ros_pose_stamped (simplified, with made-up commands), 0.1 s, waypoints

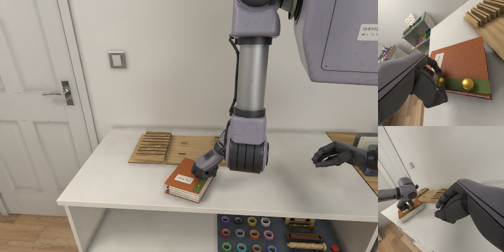R 212 -16 194, -19 83 -53, 92 34 20, 4, tips 15 37 125, 21 57 125, 5 57 125, -12 57 122, -30 58 110. L 211 365 51, -1 0 -100, 43 -90 0, 7, tips 16 -30 108, 22 -59 109, 5 -45 62, -12 -43 56, -28 -40 51. Base. Camera -559 207 690, 85 24 -46, 26 -97 -2
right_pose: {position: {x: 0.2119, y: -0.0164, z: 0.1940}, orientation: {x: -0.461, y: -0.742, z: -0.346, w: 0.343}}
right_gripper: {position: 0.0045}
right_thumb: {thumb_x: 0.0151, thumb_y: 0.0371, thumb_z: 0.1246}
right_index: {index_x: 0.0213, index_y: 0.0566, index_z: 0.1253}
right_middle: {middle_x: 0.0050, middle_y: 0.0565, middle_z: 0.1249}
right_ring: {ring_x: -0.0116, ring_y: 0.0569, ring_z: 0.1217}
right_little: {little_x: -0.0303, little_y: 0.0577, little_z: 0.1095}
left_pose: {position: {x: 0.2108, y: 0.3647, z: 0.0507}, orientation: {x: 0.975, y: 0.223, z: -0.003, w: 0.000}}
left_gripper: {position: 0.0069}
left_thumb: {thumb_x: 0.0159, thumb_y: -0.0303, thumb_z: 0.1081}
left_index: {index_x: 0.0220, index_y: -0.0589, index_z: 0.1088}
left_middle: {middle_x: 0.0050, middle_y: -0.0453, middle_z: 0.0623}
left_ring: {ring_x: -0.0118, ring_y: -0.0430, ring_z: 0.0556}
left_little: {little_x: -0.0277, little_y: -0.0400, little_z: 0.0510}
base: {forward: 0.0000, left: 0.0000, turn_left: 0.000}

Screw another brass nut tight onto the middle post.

right_pose: {position: {x: 0.2120, y: -0.0166, z: 0.1941}, orientation: {x: -0.466, y: -0.738, z: -0.344, w: 0.345}}
right_gripper: {position: 0.0037}
right_thumb: {thumb_x: 0.0152, thumb_y: 0.0371, thumb_z: 0.1247}
right_index: {index_x: 0.0212, index_y: 0.0567, index_z: 0.1250}
right_middle: {middle_x: 0.0050, middle_y: 0.0557, middle_z: 0.1249}
right_ring: {ring_x: -0.0122, ring_y: 0.0579, ring_z: 0.1217}
right_little: {little_x: -0.0306, little_y: 0.0581, little_z: 0.1095}
left_pose: {position: {x: 0.2120, y: 0.3662, z: 0.0493}, orientation: {x: 0.997, y: -0.079, z: -0.001, w: 0.002}}
left_gripper: {position: 0.0000}
left_thumb: {thumb_x: 0.0174, thumb_y: -0.0380, thumb_z: 0.1051}
left_index: {index_x: 0.0210, index_y: -0.0509, index_z: 0.1050}
left_middle: {middle_x: 0.0050, middle_y: -0.0444, middle_z: 0.0632}
left_ring: {ring_x: -0.0116, ring_y: -0.0426, ring_z: 0.0560}
left_little: {little_x: -0.0273, little_y: -0.0392, little_z: 0.0509}
base: {forward: 0.0001, left: 0.0001, turn_left: 0.000}
